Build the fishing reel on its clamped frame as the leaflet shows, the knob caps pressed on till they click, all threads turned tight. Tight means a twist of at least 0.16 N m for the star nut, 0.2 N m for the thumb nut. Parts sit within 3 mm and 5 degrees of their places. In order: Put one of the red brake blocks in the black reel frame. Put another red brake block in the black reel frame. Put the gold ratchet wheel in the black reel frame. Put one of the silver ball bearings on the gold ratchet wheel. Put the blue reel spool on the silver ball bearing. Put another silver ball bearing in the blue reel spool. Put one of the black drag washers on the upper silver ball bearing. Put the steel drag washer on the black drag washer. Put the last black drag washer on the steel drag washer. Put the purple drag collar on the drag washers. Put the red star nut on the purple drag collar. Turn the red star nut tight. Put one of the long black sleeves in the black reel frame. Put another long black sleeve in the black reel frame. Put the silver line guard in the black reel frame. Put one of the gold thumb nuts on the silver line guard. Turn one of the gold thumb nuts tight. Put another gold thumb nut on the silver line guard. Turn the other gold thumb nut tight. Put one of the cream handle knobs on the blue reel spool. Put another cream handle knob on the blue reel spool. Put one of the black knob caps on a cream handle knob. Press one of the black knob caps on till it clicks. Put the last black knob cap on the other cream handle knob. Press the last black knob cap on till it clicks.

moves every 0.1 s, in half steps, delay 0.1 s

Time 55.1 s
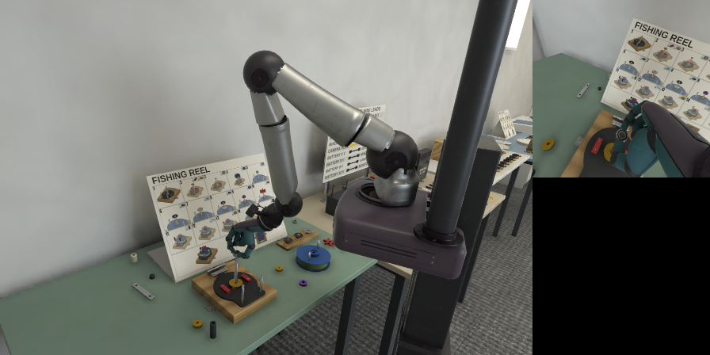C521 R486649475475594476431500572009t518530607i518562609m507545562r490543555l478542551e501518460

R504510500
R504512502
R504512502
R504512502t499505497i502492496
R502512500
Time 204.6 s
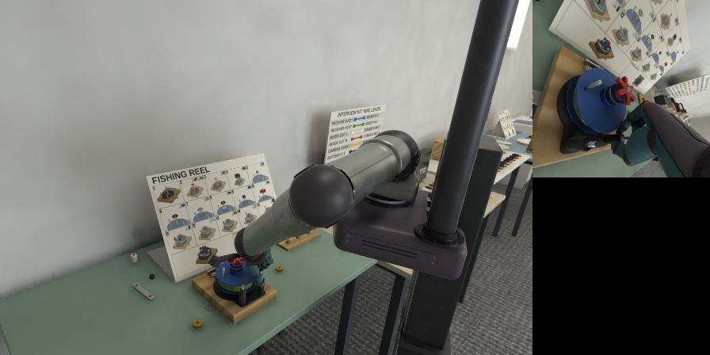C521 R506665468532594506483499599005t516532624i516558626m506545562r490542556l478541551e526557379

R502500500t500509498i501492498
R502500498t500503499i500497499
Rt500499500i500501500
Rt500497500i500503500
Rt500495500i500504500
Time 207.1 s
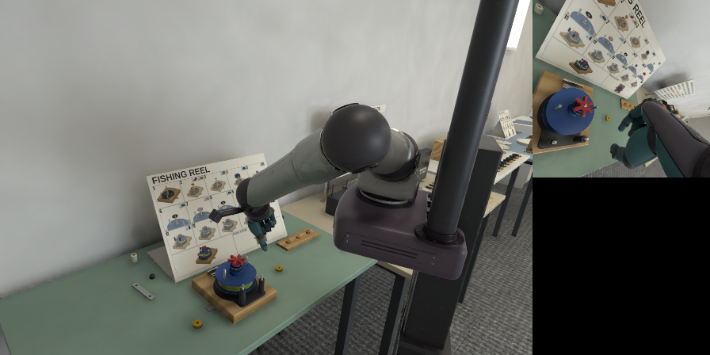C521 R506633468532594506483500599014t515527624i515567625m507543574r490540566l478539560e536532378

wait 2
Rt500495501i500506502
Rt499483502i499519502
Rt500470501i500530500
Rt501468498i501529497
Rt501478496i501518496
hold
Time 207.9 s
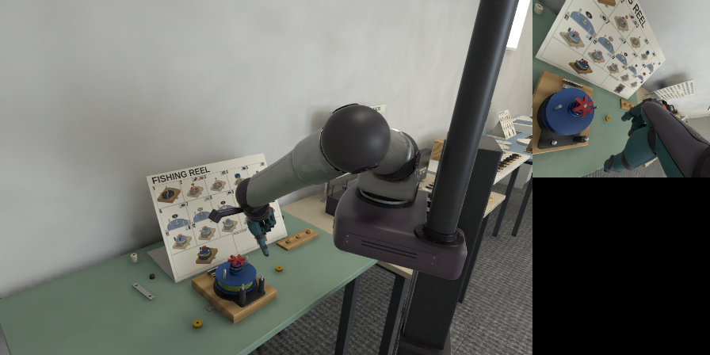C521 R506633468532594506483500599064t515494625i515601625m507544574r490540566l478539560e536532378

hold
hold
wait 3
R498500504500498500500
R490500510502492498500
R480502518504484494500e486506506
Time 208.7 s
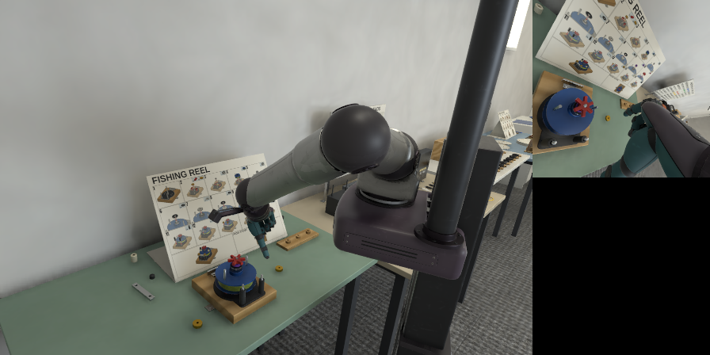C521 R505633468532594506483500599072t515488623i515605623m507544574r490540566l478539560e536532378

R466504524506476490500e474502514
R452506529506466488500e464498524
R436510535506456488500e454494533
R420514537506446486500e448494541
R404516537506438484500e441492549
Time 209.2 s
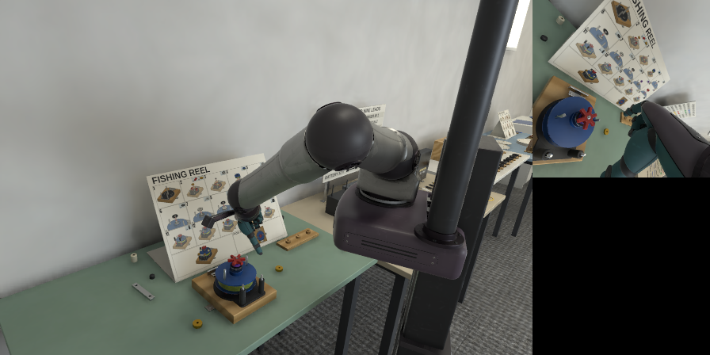C521 R495634475537591519459498591072t515488623i515605623m507544574r490540566l478539560e527532384

R390520533504430484500e439492555
R378524525502424486500e437490565
R368528517498418488500e437490571
R362528504496414490500e437490581
R360526496494412494500
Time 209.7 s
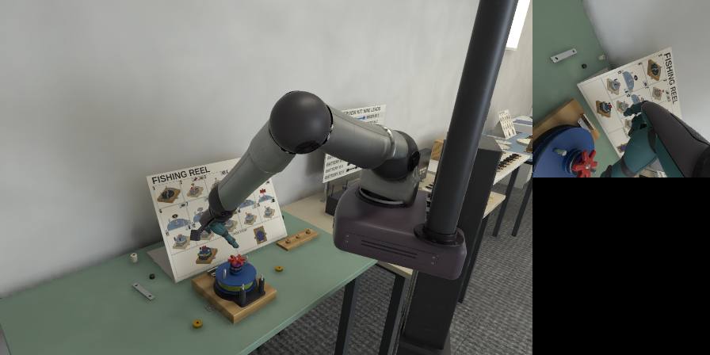C521 R468639482531586540417504556072t515488623i515605623m507544574r490540566l478539560e513530399

R362524484490410496500
R368516479488410498500e449488595
R376508473488410500500e455488598
R392500471488414504500e463488596
R408492471490418506500e469490594
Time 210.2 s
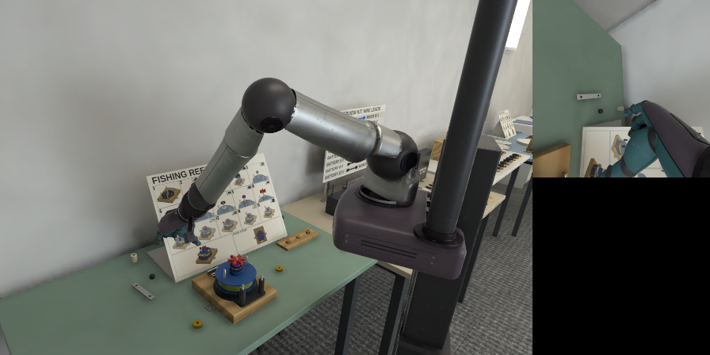C521 R440644479507588547400509497072t515488623i515605623m507544574r490540566l478539560e503528416

R422484475490424508500e475492592
R438478479492428508500e481492586
R452474485492436506500e485492580
R466472492494444506500e489494572
R476474496496454506500e493494562
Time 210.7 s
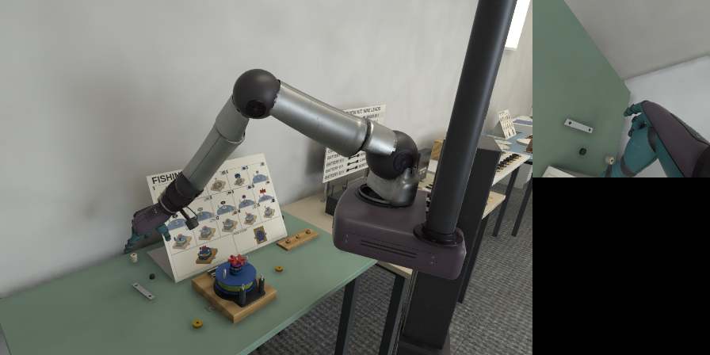C521 R421641473477590536421504439072t515488623i515605623m507544574r490540566l478539560e498525438

R486478500496464504500e495498550
R492482502498474504500e498498538
R496488502498482502500e498500526
hold
hold
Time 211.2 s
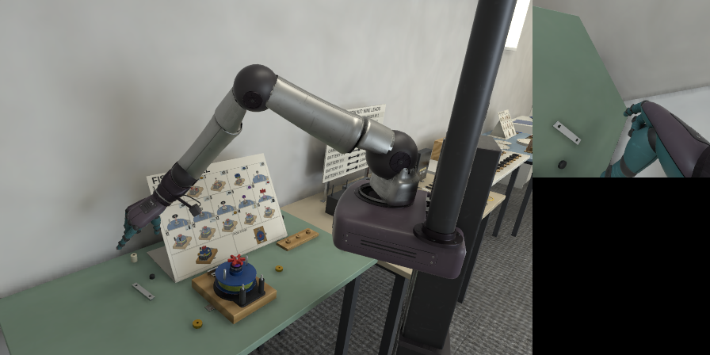C521 R417637472467590528436501423072t515488623i515605623m507544574r490540566l478539560e498524445

hold
hold
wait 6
R504520500t500516502i500484502
R504542500t500518499i500481496
R504570500t500516495i500484493
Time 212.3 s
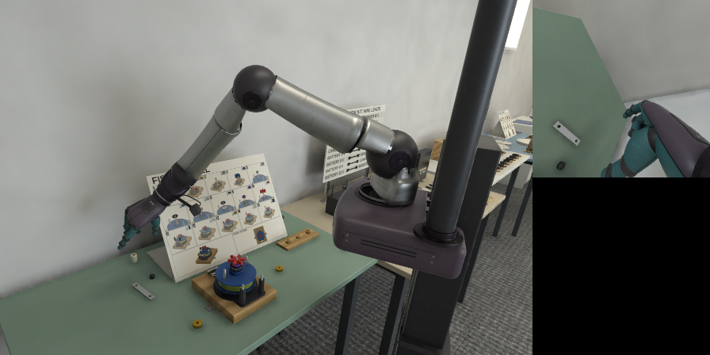C521 R417639472466590527437500422058t515496624i515595625m507544574r490540566l478539560e497525446

R502584502t500511488i501487483
R502598502t500510485i501489487
R504604500t501512488i501490492
R504602500t501513494i501492499
R504596502500500502500i501495500
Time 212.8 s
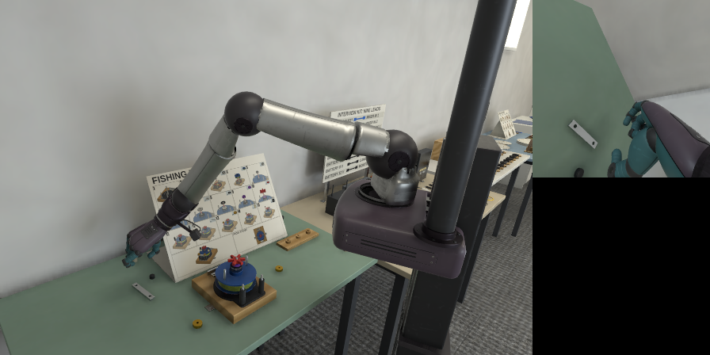C521 R417659472467590527437501422026t516518607i517573607m507544574r490540566l478539560e493539449

R504582500t500502499i500497500
R504572500t500499500
R502556500t500499500i500499500
R502542502t500499500i500499500
R502524500t500502499i500496499m500500499r500500499l500500499
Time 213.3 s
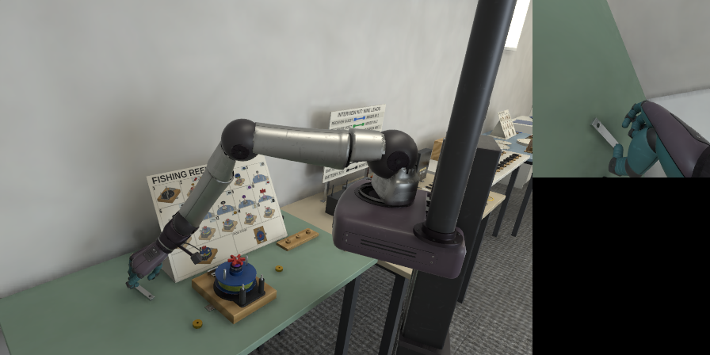C521 R417677472466590527437500422018t517523606i517568608m507544574r490540566l478539560e491557453

Rt500501500i500499500m499500500r499500500l501500500
Rt500504499i500498499m500500499r500500499l501500499
Rt501501500i500502500m500500501r500500501l500500501
hold
hold
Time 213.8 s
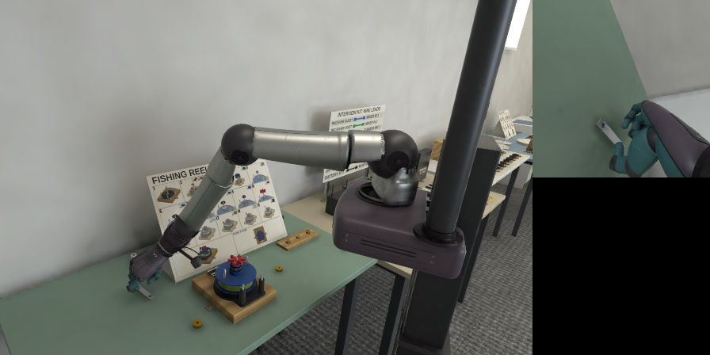C521 R417679472466590527437500422015t517526606i517567607m506544574r490540566l479539559e491558453

Rt500500501
hold
hold
R504496500
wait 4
R502498502
hold
hold
R500502502
R500508504
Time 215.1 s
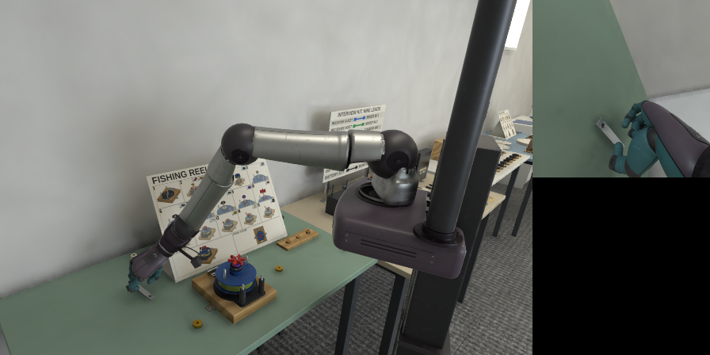C521 R417678472466590527437500422016t517526607i517568607m506544574r490540567l478539560e491558453

R500518504498500500500
R502524502
R502528500
R502524500
R502516500
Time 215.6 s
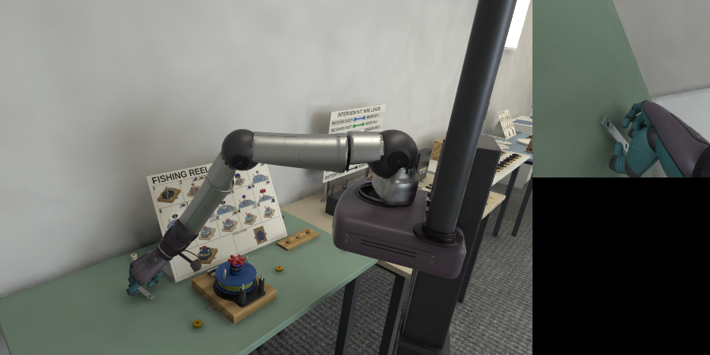C521 R416683472466590527438500422016t517526607i517568607m506544574r490540567l478539560e491563454

hold
hold
hold
Rt500505500i500496501
hold
Ri500495500
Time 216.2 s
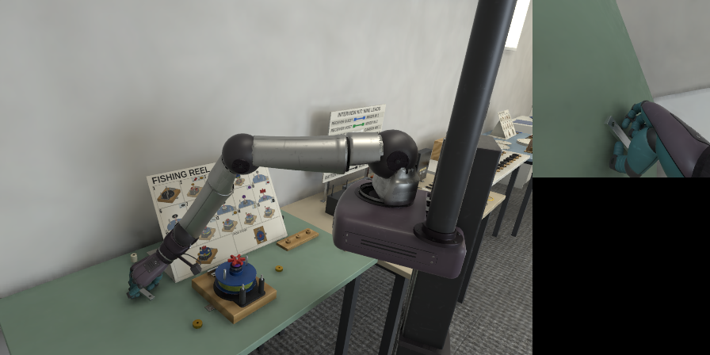C521 R416685472466590527437499422011t517529607i517566608m506544574r490540567l478539560e491564455

Rt500502500i500495500
Ri501495500
Rt500502500i500495500
Rt500503500i500495500
Rt500500499i500499499
Rt501502498i501497498m500500498r500500498l501500498
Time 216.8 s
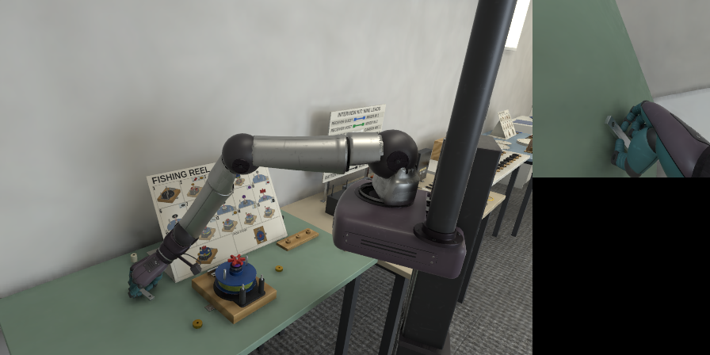C521 R416685472466590527437499422006t517531607i518560608m506544574r490540566l478539560e491564454

Rt501506497i501494497m500500497r500500497
Rt501504498i501496498m500500497r500500497l501500497
Rt500502499m500500497r500500497
Rt500501499i500498499m500500497r500500497l500500497
R504496500500502500500m500500497r500500497
R510480500500508500500m500500497r500500497l500500498
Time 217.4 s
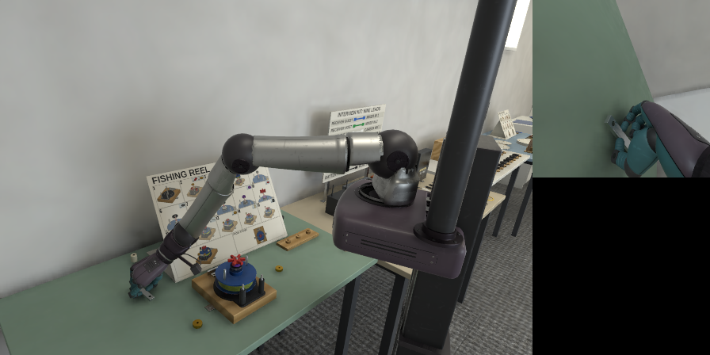C521 R416685472466590527437500422005t518533606i518560607m507544569r490540562l479540556e491564454

R518458498500516502500m500500497r500501498l500501498
R538442496500528502500t500502499i501496499e500422460
R560438493500538500500e503418442
R576440493500544498500t500503499i501495498m500501499r500501499l500501499
R582444491502546498500t500504498i501494497m500501498r500501498l500501498
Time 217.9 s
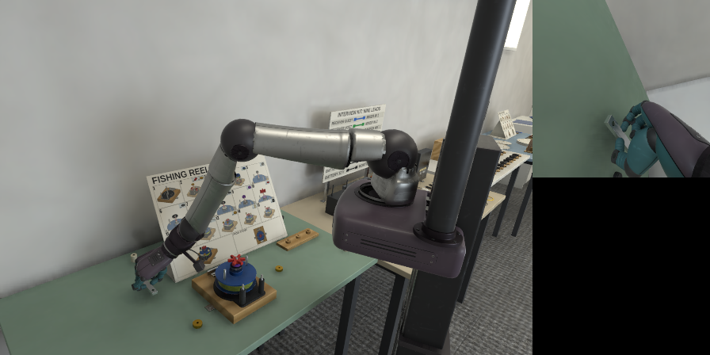C521 R424675471471590532424499435004t518533606i519560608m507544566r490541559l479541553e491549445

R586448491502548500500t500505498
R588450491502548500500t500506497i501493496m500500498r499501498
R588450493500548500500i501492496
R588450493500548500500t500507497r500501499
R588452493500548500500r500501499
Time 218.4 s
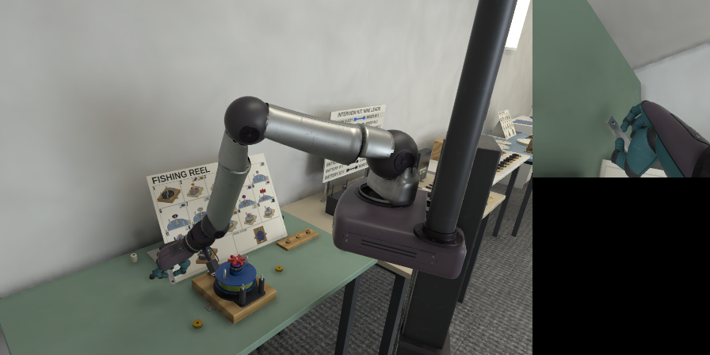C521 R443664469485590540406499466005t518533606i518559608m507545563r490542556l478542551e497536427

R588454491502548500500
R588454491502546498500
R588454489502546498500
R588452491500548500500
R590454491500548500500
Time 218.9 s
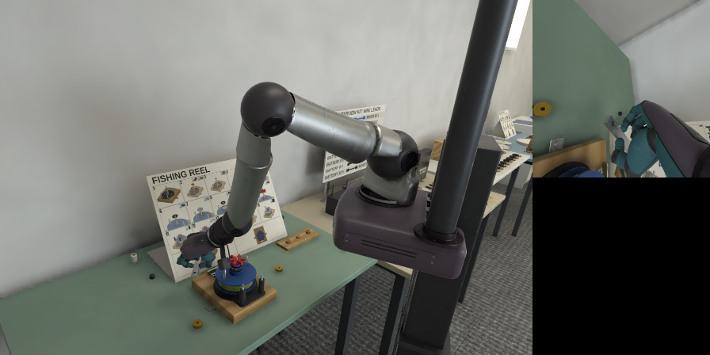C521 R463654467500590544400500501005t518533607i518559608m507545563r490543556l478542551e508528407

R590454491500548500500
R590458489500548500500
R590462489500548500500
R592472489502548498500
R594490489502546498500
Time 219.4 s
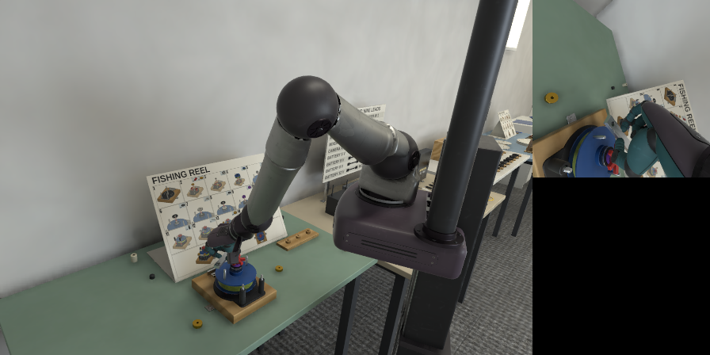C521 R483644465515590540407499538005t518533607i518559608m507545563r490543556l478542551e526526388

R590512489500546498500
R570538493500544500500
R548556497500542500500
R524560500502532500500
R512552500500522498500
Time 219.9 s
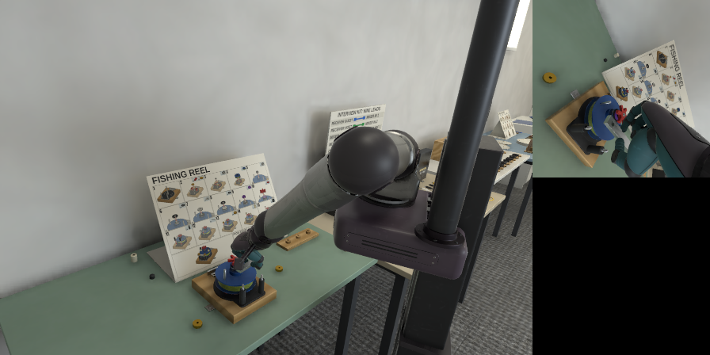C521 R499650462528590533425500566005t518533607i518559608m507545563r490543556l478542551e542548371

R504532502500512498500
Rt499504498i501494497l500500499
R502504502t499502499i501496498
Rm500500501r500500501l501500501
hold
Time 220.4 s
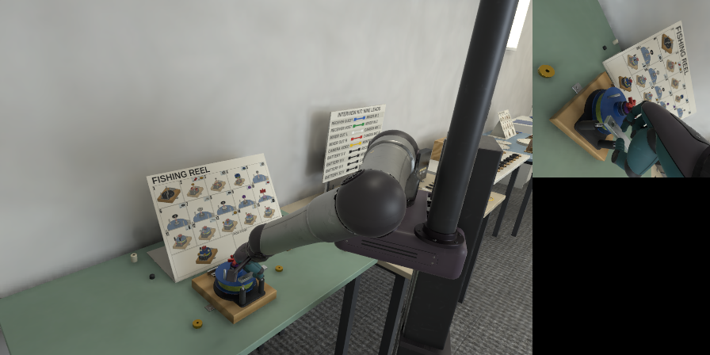C521 R500656462531590531430500572005t517532607i518559608m507545563r490543556l478542551e543554370

Rm500500502
hold
hold
R500500502
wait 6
R502500502
R502502502500498500500
R502504502
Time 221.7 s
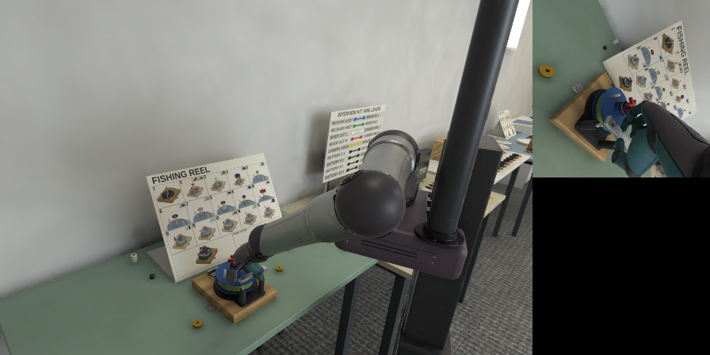C521 R500656462532590531430500572005t517532607i518559608m507545565r490543557l479542552e542554370

R502508502
R502512502
R502514502
R500512502
R502512502
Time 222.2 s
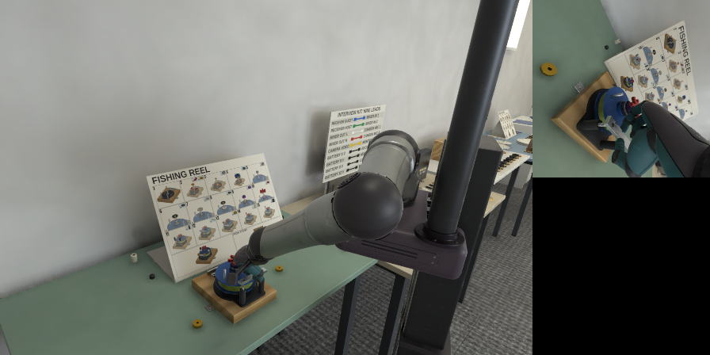C521 R500659462531590531430500571005t517532607i518559608m507545565r490543557l479542552e542556370

R502512502
R502514502
R502514502
R502514502
R502512502
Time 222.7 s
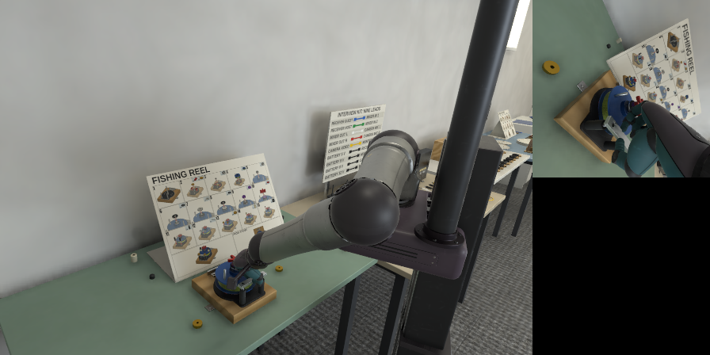C521 R500662462531590531430500571005t517532607i518559608m507545565r490543557l479542552e541559370

R502512502
R502512502
hold
hold
Rt501503499r500499501
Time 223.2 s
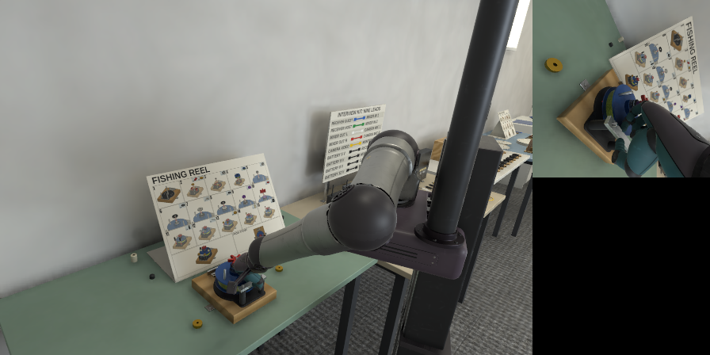C521 R500664463531590531430500571005t517532607i518559608m507545565r490543557l479542552e541561370

Rt501502499
hold
Rt500502499
R504500498t500501500i500499500
R506500496t500499500i500501500
Rt500496500i500503500
Rt500495501i500504499
Rt500498500
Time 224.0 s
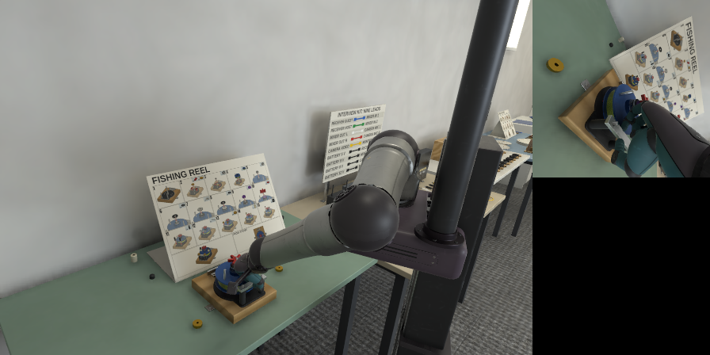C521 R500664462531590531430500571009t517530607i518562608m507545565r490542558l479541552e542561370

R502500502
hold
R502494502i500500501
R502476502
R502454502i500501501m500500501l500500501
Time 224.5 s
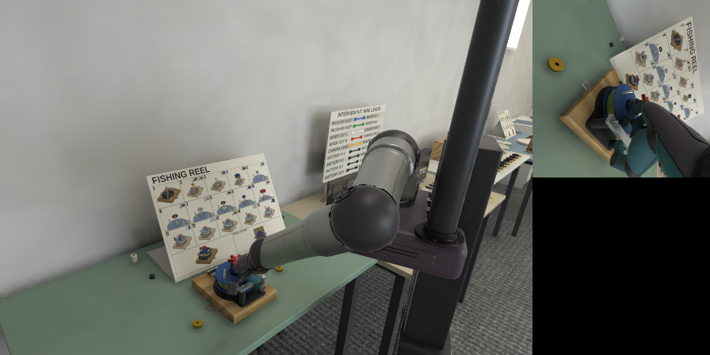C521 R501664462531590531430500571011t518529607i518564608m507545565r490542558l479541552e542560370

R502434502m500499505r500499504l500498503
R502426502i499501500m500500506
R502432502m500500506r500500504l500499502
R502444502m500500504r500501503l500500502
R502464502r500500502
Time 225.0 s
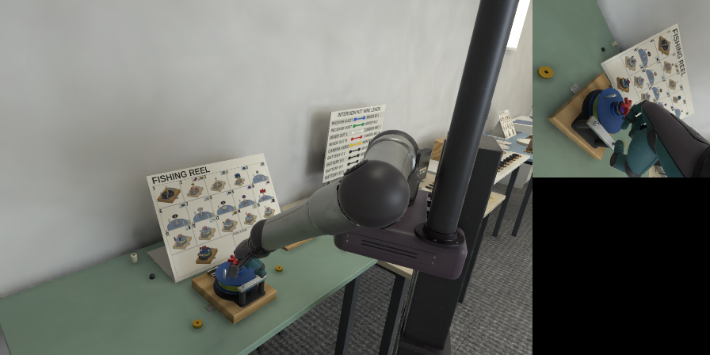C521 R501650462531590531430500571011t518529607i517565608m507544572r490541562l478540555e544548370

Rm500500502r500500502l500500502
hold
Rr500499502l500500502
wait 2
Rt500497505i500505507m499500505
Rt500485514i499517515m499505523
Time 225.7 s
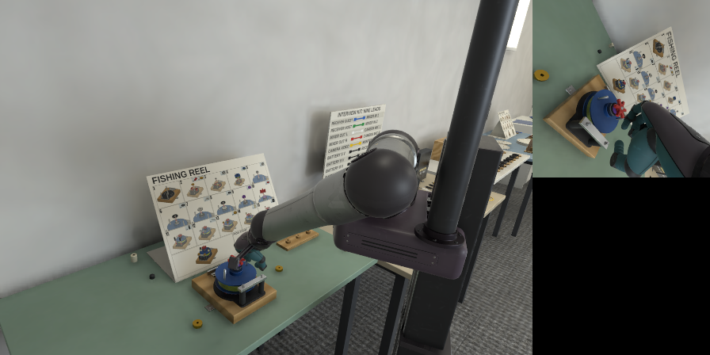C521 R501647462531590531430500571011t518529607i517566608m507544574r490540566l478540559e545546370

Rt499470517i501530515m498527543
Rt500469511i505531508m497551543l501500501
Rt499476502i505517501m499549524
Rt498487498i505508499m503535505l501499501
Ri503504499m503517499
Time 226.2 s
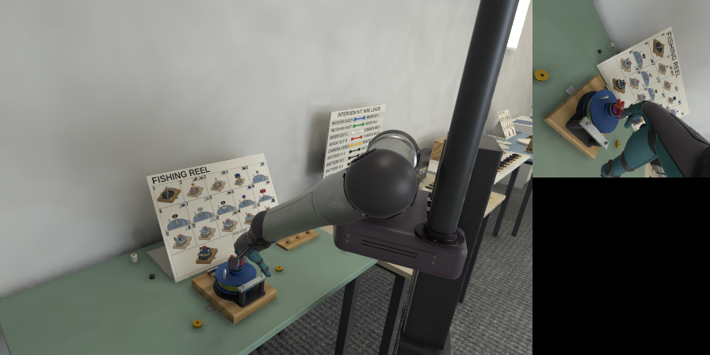C521 R501647462531590531430500571092t517491624i521602625m504595626r490540566l479540560e545546370

Rt499498499
hold
R500496500500498502500t500506501i500490501m500492500
R492484496498490504500t500517501i500484501m500487500
R482478488494480506500t500516501i500486501m500487500
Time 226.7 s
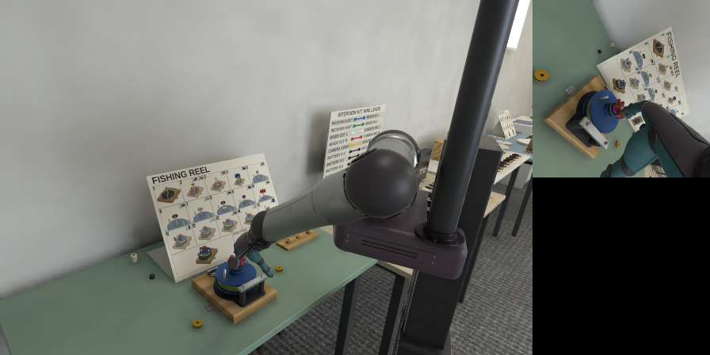C521 R500646462531590531429500570093t515492624i523599625m506601625r490540566l479539560e545545370

R470490482490470506500t500513500i500487500m500488500
R462508476488464508500t500514500i500487500m500488500
R456522476488460508500t500514500i500488500m500488500
R454528473486458510500t500506500i500495500m500488500
R452530471484456510500t500503500i500496500m500495500
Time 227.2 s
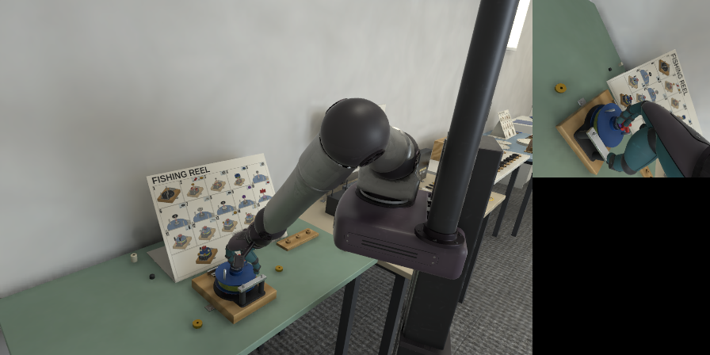C521 R492647457519593531414500551048t515516624i524577625m506581625r490540566l479539560e528525386

R454532471482456508500t500502500m500496500
R454534471482458508500t500502500m500499500l500500499
R456536472482458506500t500507499i500496499m500496499r500500498l500501498
R456538472482458504500t500502500i500498500m500499500r500500499l500501500
R458538474482456502500t500507499i500496500m500496500r500500499l500500499
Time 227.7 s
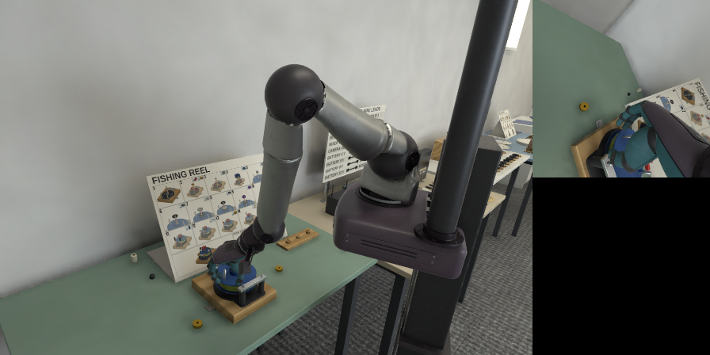C521 R481655450505597523402500520037t515521624i524573625m506574625r490540565l479539559e510522408

R458540476482458502500t500498501i500502501m500501501r500500501l500500501
R460540478482458500500i500502500e451530581
R460542478482458500500l500500501e455532582
R460542480482456498500t500498500e459534584
R462546480482456496500e461538588
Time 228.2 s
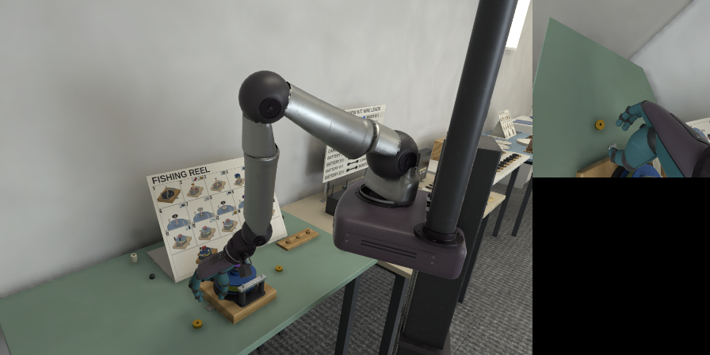C521 R471664444498599511401500487039t515520625i524574625m506574626r490540566l479539560e499528426

R466548484484460496500e465542584
R476546490488468496500e471546572
R488542496490476498500e479540550
R496526498e488528530
R502512500e494516514
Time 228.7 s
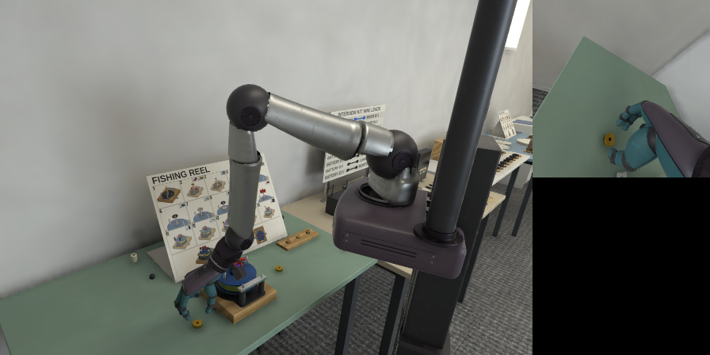C521 R464674441499600501407500462040t515519625i524574625m506575626r490540566l479539560e494536440

hold
hold
hold
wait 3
R502514500
R500528500
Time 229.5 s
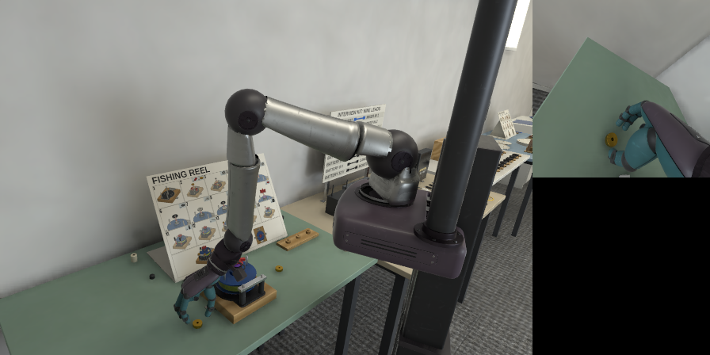C521 R464675441499600500408499461040t515519625i524574625m506575626r490540566l479539560e494537441

R500534500500500498500
R502528502
R502516502
hold
R502500500
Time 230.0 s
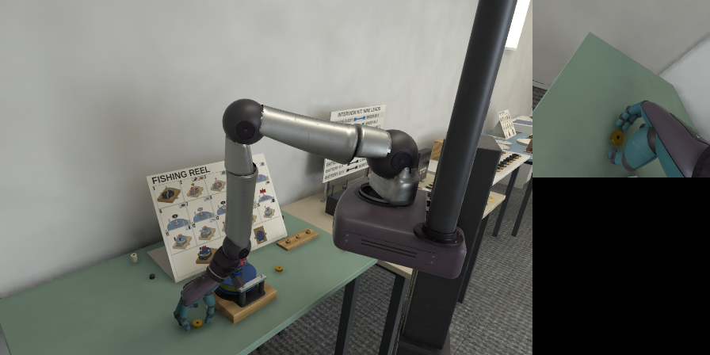C521 R464681441501600500408500461040t515519625i524574625m506575626r490540566l479539560e492542441

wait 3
Rt500506500i500495500m500495500
hold
Rt500506500i500495500m500495500
Rt500505500i500495500m500495500
Rt500505500m500495500
